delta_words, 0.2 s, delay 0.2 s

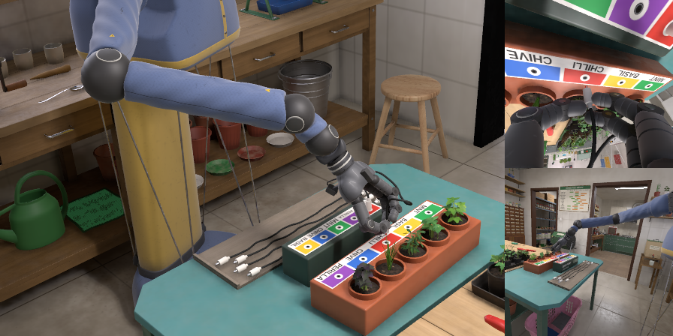R 259 968 1475, 58 79 -19, 51 -17 85, 1, tips 0 -15 159, 15 13 162, -15 5 158. Base. Camera 1878, -3 47 88, 100 7 0

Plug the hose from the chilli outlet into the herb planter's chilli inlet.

R down 7 away 1 tipaway 0 close 1t500506497i500491496m500501500 B500500500
